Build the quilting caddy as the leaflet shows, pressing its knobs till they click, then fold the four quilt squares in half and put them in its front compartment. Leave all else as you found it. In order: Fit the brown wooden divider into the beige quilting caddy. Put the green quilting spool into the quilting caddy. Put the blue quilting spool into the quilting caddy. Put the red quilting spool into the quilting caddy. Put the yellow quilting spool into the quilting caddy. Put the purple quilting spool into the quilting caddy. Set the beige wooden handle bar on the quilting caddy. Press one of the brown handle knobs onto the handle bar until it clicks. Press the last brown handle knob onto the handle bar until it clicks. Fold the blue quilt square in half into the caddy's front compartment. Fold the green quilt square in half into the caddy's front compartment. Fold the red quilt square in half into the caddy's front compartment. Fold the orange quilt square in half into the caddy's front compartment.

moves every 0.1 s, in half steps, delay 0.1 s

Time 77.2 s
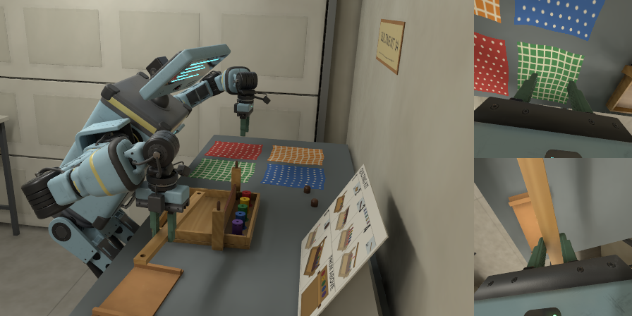C519 R456626480500600499597500474027e388605490 L506622690500600500478500402059e472582758

R537490584502496500500e539494495
R539494586502494500500e547496494
R537496582
R525498558
R513500533500498498500
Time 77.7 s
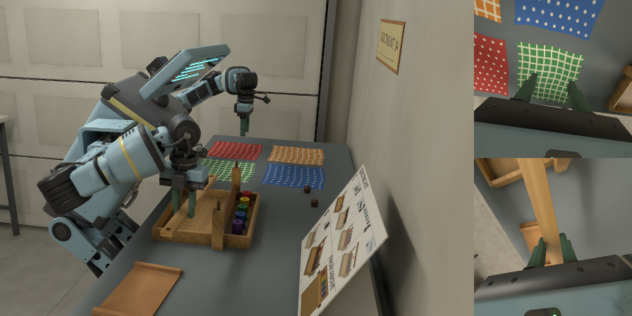C519 R466623502500600500597500477027e399602488 L506621690500600500478500402059e472582758

R508498521
R509498517500498500500
R509498517
R508500519
R508500519
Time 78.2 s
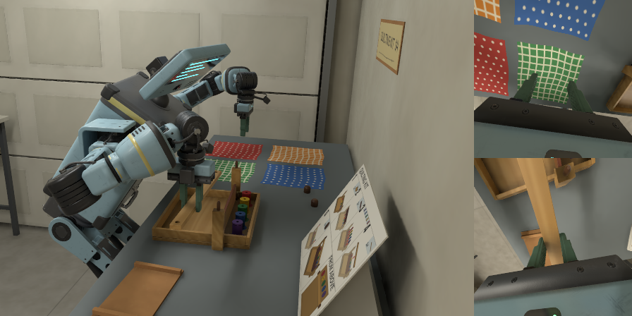C519 R469623509500600500598500479027e403602488 L506622690500600500478500402059e472582758

R508498519502498500500
R510498523
R522498548500496500500e536488503 Le500500498
R532498573500496500500
R539494588500496500500
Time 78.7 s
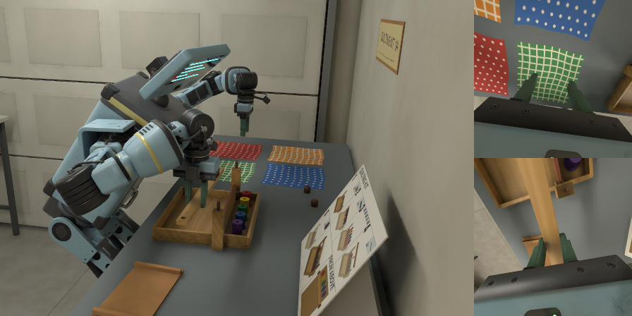C519 R472623516500600500598500480027e409601488 L506622690500600500478500402059e472582758

R540496590500496500500
R539496588502496500500
R537496584502496500500
R533500577502496500500
R528504569500496500500e558486523
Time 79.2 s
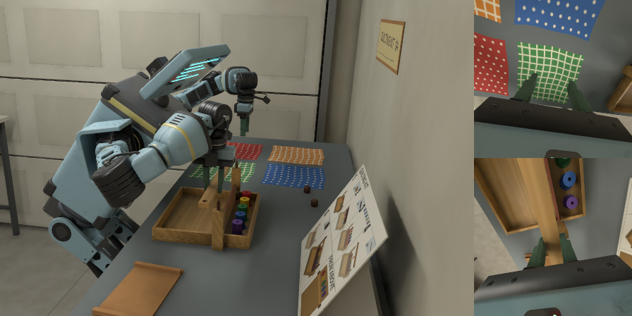C519 R483621539500600500599500484027e430598492 L506622690500600500478500402059e472582758

R521508556
R514512541
R513514535
R511514531
R508510523
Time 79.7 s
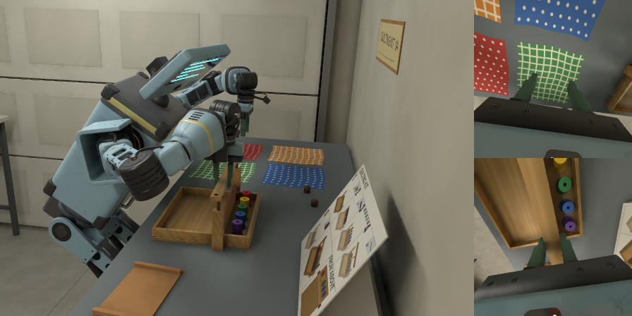C519 R488624553500600500599500485027e443596498 L506622690500600500478500402059e472582758

R505506514
R501504506502500498500
hold
hold
hold
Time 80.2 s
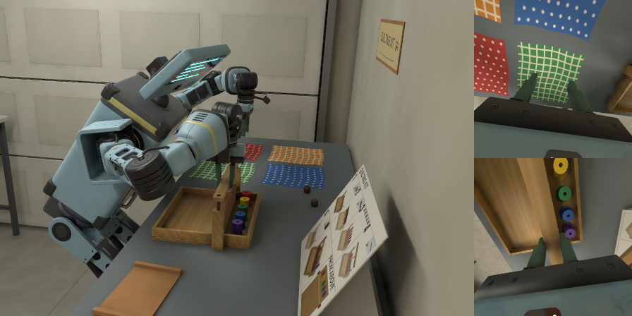C519 R490626557500600500599500485027e445596499 L506622690500600500478500402059e472582758

hold
R500500502
R500500502498500500500
R500504502
R500506502
R500508502
R500508500
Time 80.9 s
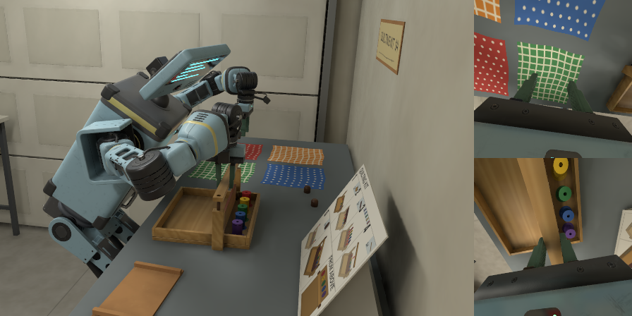C519 R490626557500600499599499485027e446596499 L506622690500600500478500402059e472582758

R500510500
R500510500
R500510500
R500508500
R500510500
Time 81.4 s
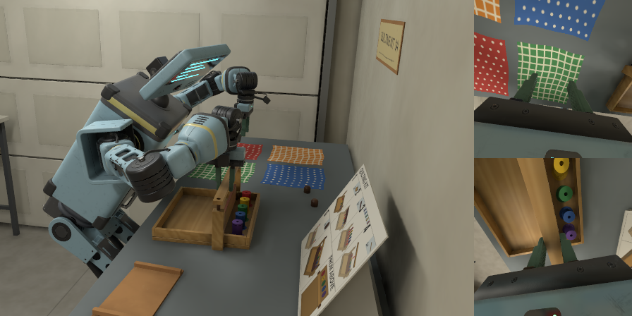C519 R490629557500600499599500486027e445598499 L506622690500600500478500402059e472582758

R500510500
R500510500
R500510500
R500512500
R500512500
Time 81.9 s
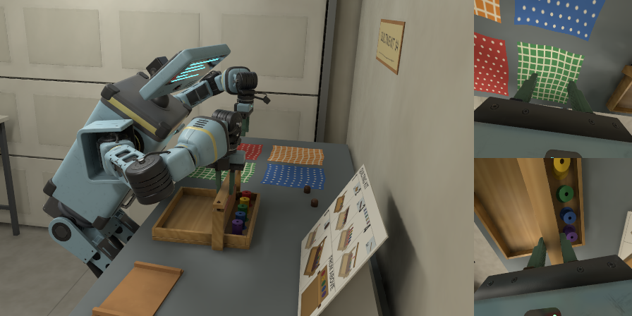C519 R490632557500600499599500485027e445599499 L506622690500600500478500402059e472582758

R500510500
R500506500
R500504500
R500504500
hold
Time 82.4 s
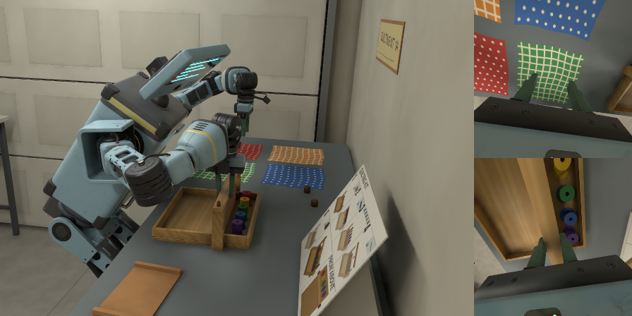C519 R490634557501600500599499485027e444600498 L506622690500600500478500402059e472582758

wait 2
R500502500500500502519
R500500500
hold
R500498500
hold
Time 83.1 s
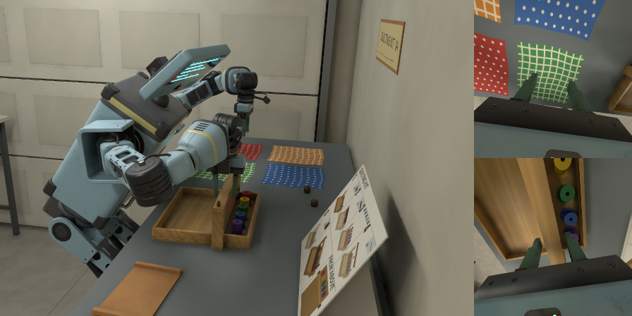C519 R490634557500600500599500485046e445600498 L506622690500600500478500402059e472582758

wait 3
R500492500
R500482500
R500466500
R502454502e505474506 Le500500500
R513458509500506498500e513466513
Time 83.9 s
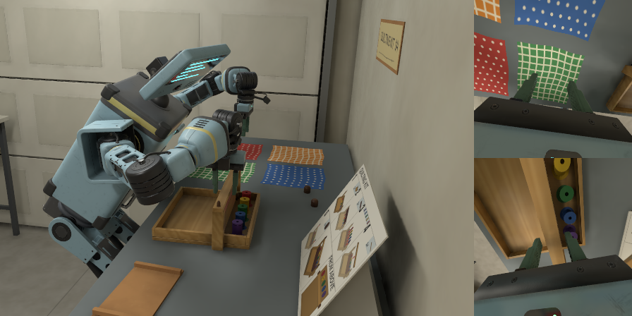C519 R490630557500600500599500486046e445598499 L506622690500600500478500402059e472582758

R528470521502512498500e521466518
R547488532506522499500e534480525
R562502544508530497500e542488530
R568510548508532495500
R568510548508532495500
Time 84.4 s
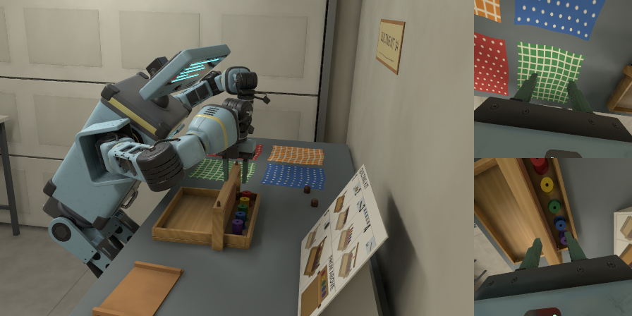C519 R499624564502600504596500471046e452592504 L506622690500600500478500402059e472582758

R570512550508532495500
R570510550510532495500
R570510548510532495500
R570512548508534495500
R570516548506534495500
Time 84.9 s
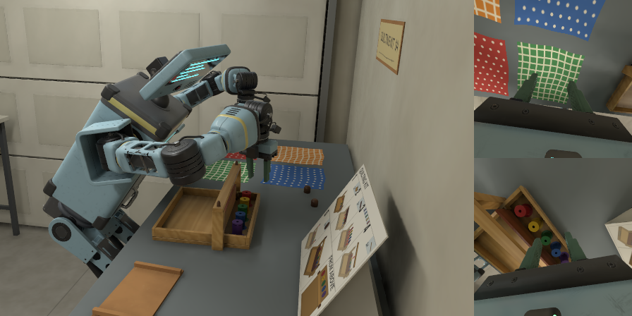C519 R518627577508599511583500444046e465592515 L506622690500600500478500402059e472582758

R572520550506532495500e538498549
R572528550507532493500
R572532550505532492500
R572534550505532492500
R572536550503534492500
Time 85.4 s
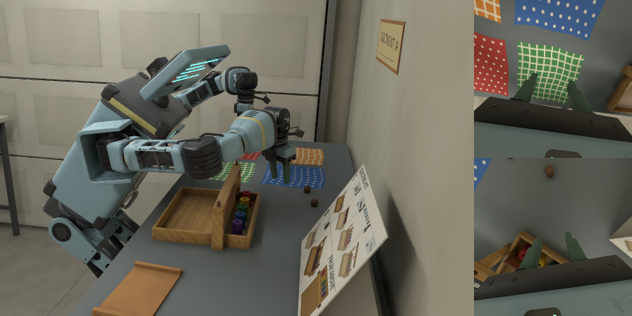C519 R537633590516598512562500421046e476594529 L506622690500600500478500402059e472582758

R572536550503534492500
R572536550505532492500
R570538548505532492500
R566538544503532494497
R555542537502522496500e518512572
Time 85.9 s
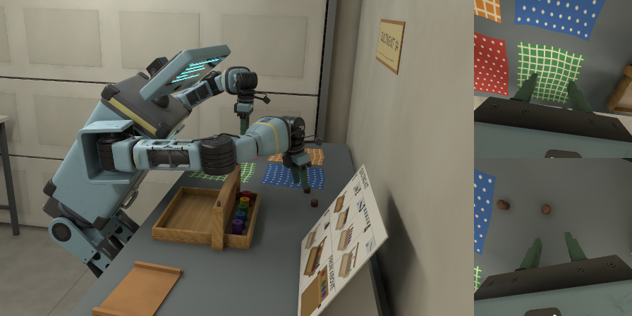C519 R556642603525596509535500406046e485598548 L506622690500600500478500402059e472582758

R542540528500512496500e509512555
R527532514
R513524507
R506510503
R502502500
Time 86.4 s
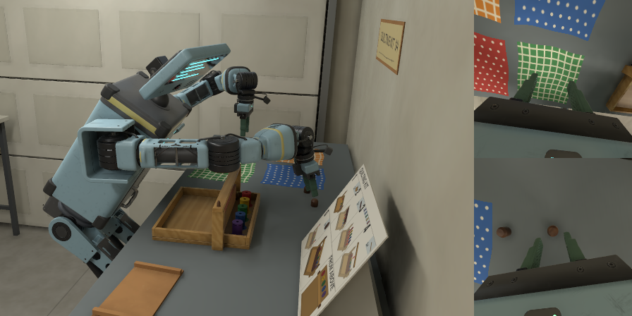C519 R566652609528596507524500403043e488602561 L506622690500600500478500402059e472581758

hold
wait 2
R502504500
R502508500502500500497
R504516500
R508522499500500500497
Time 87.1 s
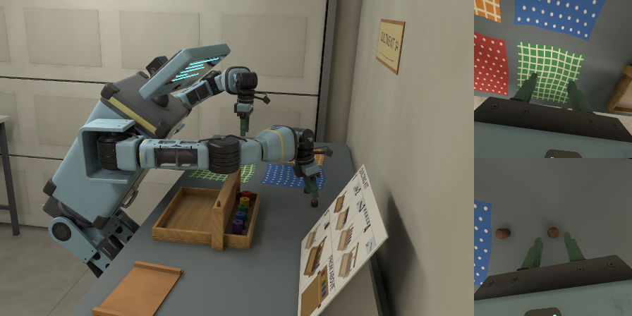C519 R567653609528596507524500403040e488603562 L506622690500600500478500402059e472581758

R508526501
R508526503
R508526503
R508524503
R506518501
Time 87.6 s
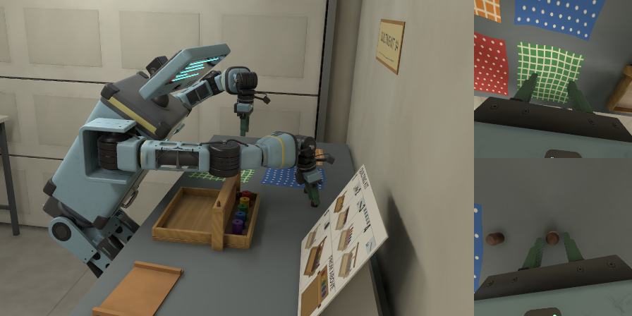C519 R569660610528596507524500403039e488607565 L506622690500600500478500402059e472581758

R504510500
R502504500
R500502502
hold
R500500500500500500461
hold
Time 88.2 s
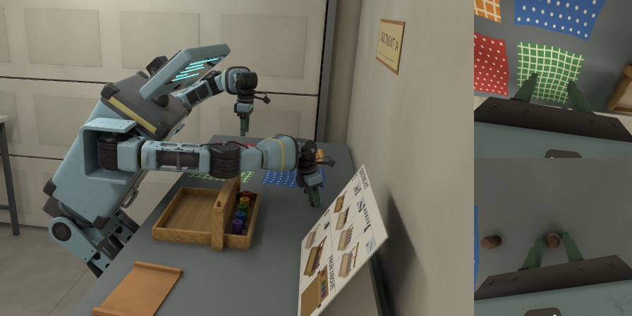C519 R570662610528596507524500403039e488608566 L506622690500600500478500402059e472581758

hold
hold
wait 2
R498490500
R494480497
R490462495
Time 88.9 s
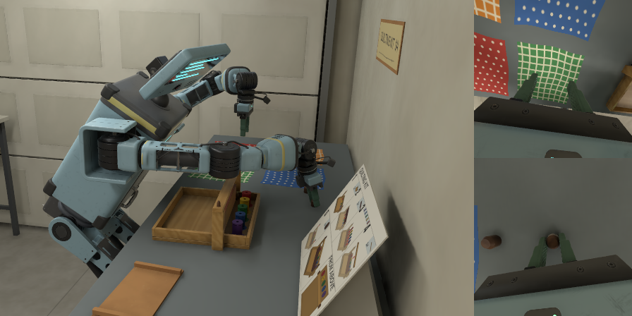C519 R570661610528596507524500403025e488608566 L506622690500600500478500402059e472581758

R489450493
R487440491
R481440488e496464472
R470444475e488462449
R457452460500502500500 L500500498
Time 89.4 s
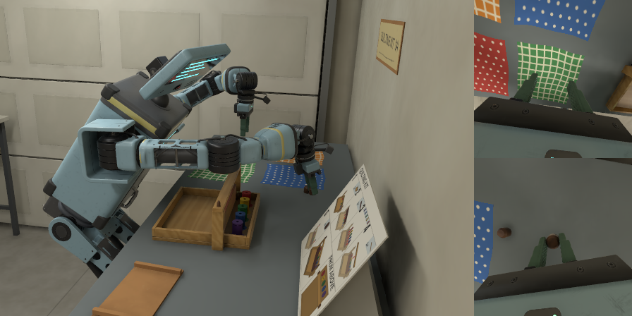C519 R566648608529596507524500403025e487601560 L506622690500600500478500402059e472582758

R447456445500504500500 L509502491
R437464436500506502500 L519510484
R433464434500506502500 L539516469
R433464434500506502500 L554522456500500500497
R436466432e453480422 L563524447
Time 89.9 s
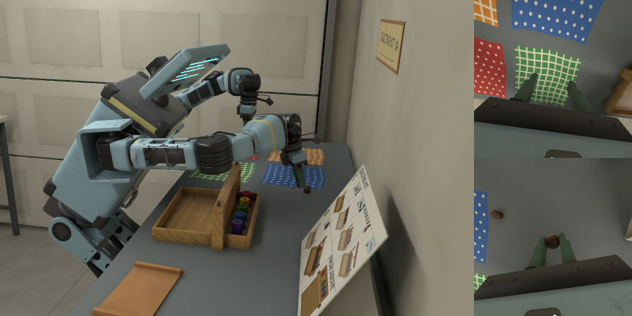C519 R551637594529595506521500402025e480595538 L510623687500600500478500402059e476581755

R434466430500504502500 L567526446500500498497
R434464432500506502500 L567526444
R433464434500506502500 L569526446
R435464434500506500500 L569526444
R434466432500506500500 L569526444500502500496e540504427
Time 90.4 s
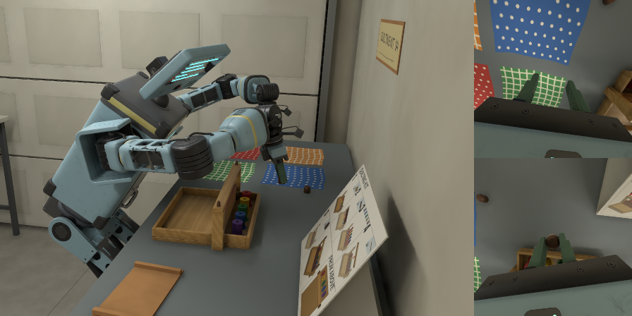C519 R534627576529596505516500401025e467591518 L528630672500600500478500402054e489582739

R432470432500504502500 L567526444
R431476434500504502500 L567526446500500498500
R429486434500506502500e424500445 L569526444
R428494431500506500500 L569526444500500498496
R426498431500506500500 L567526446
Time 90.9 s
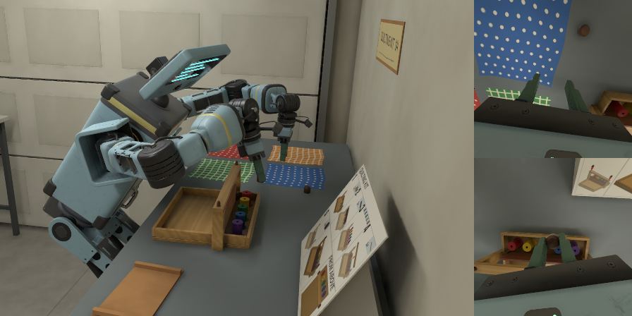C519 R515620558529596503511500401025e449590502 L546637657499600500478500403050e499585718

R425496433500506502500 L563526447
R425498433500506502500 L554530455
R427498433500506502500 L543534462
R435502440500506502500 L533536471
R450506452 L524534476
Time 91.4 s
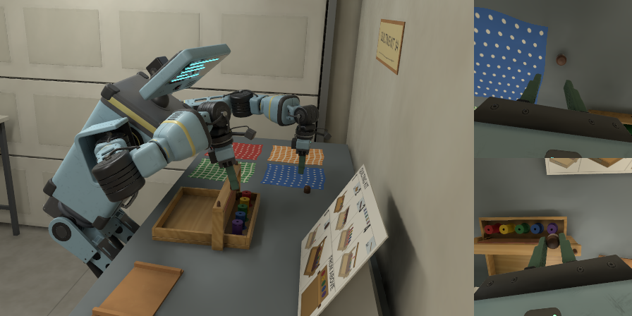C519 R495619540529596502506500400025e426595491 L561645643499600500477500403046e503592695

R467514465500502500500 L517526483
R482518476 L513516489
R491514485
R497510492
R498504496
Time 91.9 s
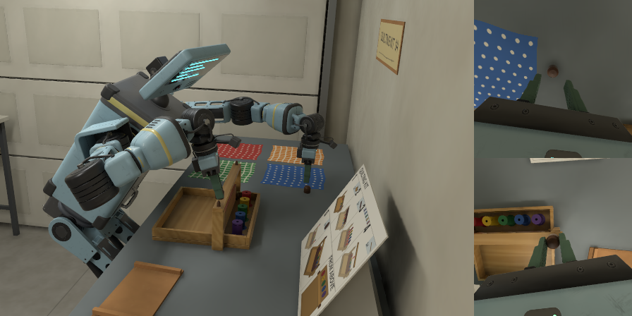C519 R487623531529596501504500400025e413599489 L565651639500600500477500403046e503597686

L500500500
hold
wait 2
R500502500
hold
R498506500
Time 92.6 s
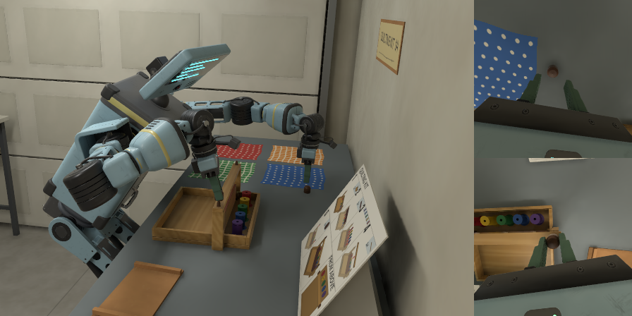C519 R486623531529596501504500400025e412599489 L565651639500600500477500403046e503597686

R498506500
R500508500
R500508500
R500510500
R500510500
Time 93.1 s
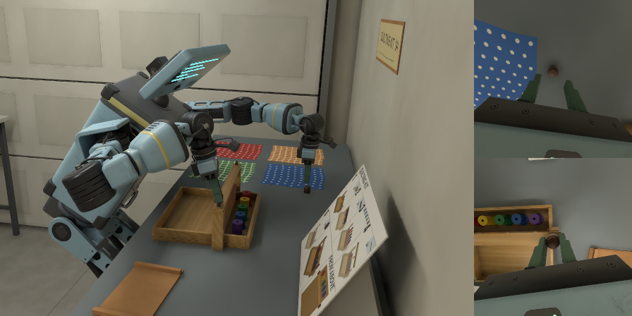C519 R486625531529596501504500400025e411600489 L565651639500600500477500403046e503597686

R500510500
R500508500
R500508500
R500508500
R500506500
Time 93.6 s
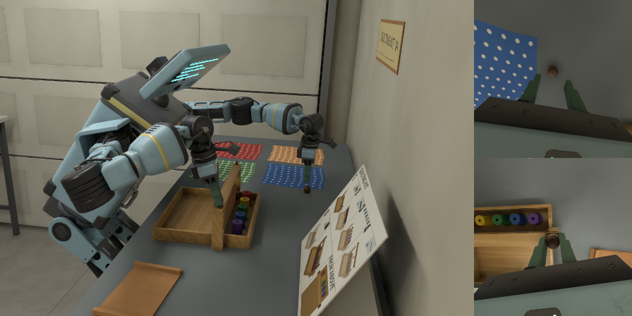C519 R486627531529596501504500400025e411600488 L565651639500600500477500403046e503596686

R500508500
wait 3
R502510500
R502512500
R502514500
R502516500
R502518500
hold
